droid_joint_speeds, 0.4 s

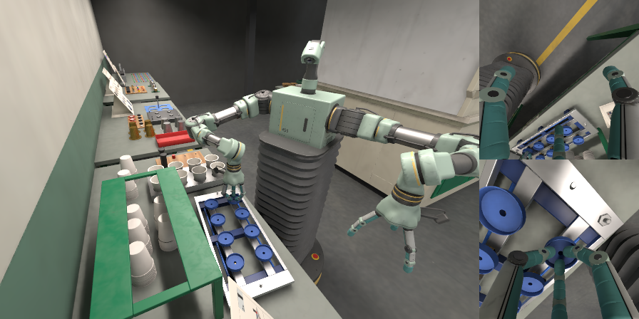R joints 74 30 -90 118 -141 109 71, 400 -94 74, 0 1 -100, -95 30 0, 15, tips 0 -15 145, 14 8 145, -13 9 145. L joints 109 80 -103 111 -123 115 44, 385 457 220, 0 0 -100, 62 78 0, 142, tips 0 82 147, 71 -41 147, -71 -41 147. Torso joints 387. Base. Camera 972 427 708, -66 -57 -49, -66 75 2

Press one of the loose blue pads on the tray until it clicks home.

[0.16, -0.05, 0.07, 0.02, 0.13, 0.12, -0.01, 1.00, 0.000, 0.041, -0.021, -0.050, -0.028, -0.032, 0.049, -0.029, -0.031, 0.00, 0.00, 0.00, 0.00, 0.00, 0.00, 0.00, 0.00, 0.000, 0.000, 0.000, 0.000, 0.000, 0.000, 0.000, 0.000, 0.000, -0.001, 0.000, 0.000, 0.000]
